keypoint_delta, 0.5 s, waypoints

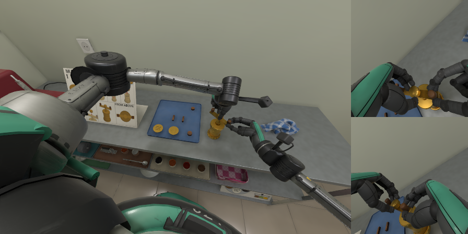R 229 410 310, -76 30 58, 61 -1 79, 11, tips 15 33 124, 24 58 125, 6 59 125, -10 43 55, -22 42 51. L 193 394 354, 0 100 0, -34 0 -94, 22, tips 15 -25 125, 24 -64 126, 6 -61 126, -10 -40 66, -21 -39 59. Base. Head 23 46. Camera 559, -2 76 65, 100 3 0

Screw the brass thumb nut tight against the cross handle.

R501501500506500508493500491t499515495i499493498m499494498r500500500l500500500 L500502500502500523498500477t504463485i497520493m499516491r500500496l501499496 B501501500
